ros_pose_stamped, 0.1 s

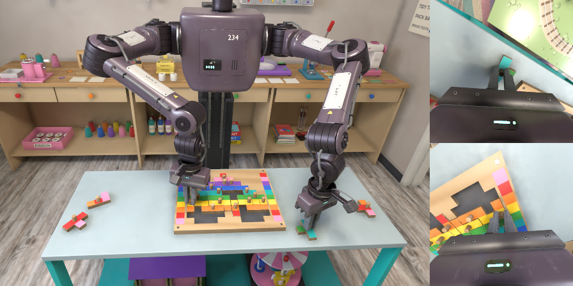R 481 -112 34, 0 0 -100, -33 -94 0, 10. L 587 230 29, 0 -1 -100, 43 -90 0, 10. Base. Camera 1133 -96 651, -84 7 -53, 6 100 3
right_pose: {position: {x: 0.4815, y: -0.1120, z: 0.0338}, orientation: {x: 0.985, y: -0.170, z: -0.001, w: 0.001}}
right_gripper: {position: 0.0105}
left_pose: {position: {x: 0.5874, y: 0.2295, z: 0.0287}, orientation: {x: 0.976, y: 0.218, z: -0.003, w: 0.003}}
left_gripper: {position: 0.0105}
base: {forward: 0.0000, left: 0.0000, turn_left: 0.000}

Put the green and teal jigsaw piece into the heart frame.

right_pose: {position: {x: 0.4817, y: -0.1121, z: 0.0330}, orientation: {x: 0.985, y: -0.170, z: 0.000, w: 0.001}}
right_gripper: {position: 0.0255}
left_pose: {position: {x: 0.5838, y: 0.2252, z: 0.0483}, orientation: {x: 0.972, y: 0.233, z: -0.003, w: 0.003}}
left_gripper: {position: 0.0000}
base: {forward: 0.0001, left: 0.0002, turn_left: 0.000}
